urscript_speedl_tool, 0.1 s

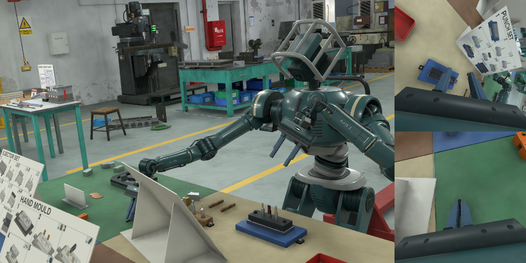R -321 687 1570, -39 82 -42, -73 0 68, 5. L 224 414 1303, -60 79 -11, -74 -50 46, 40. Base. Camera 703, -2 23 97, 100 9 0

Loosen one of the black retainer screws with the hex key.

speedl(in_tool([-0.033, 0.000, -0.097, 0.02, -0.05, 0.20]), a=5) # right
rq_move(255) # right
speedl(in_tool([-0.030, 0.036, -0.008, 0.00, 0.00, 0.00]), a=5) # left
rq_move(162) # left
set_base([0.000, 0.000, 0.00])
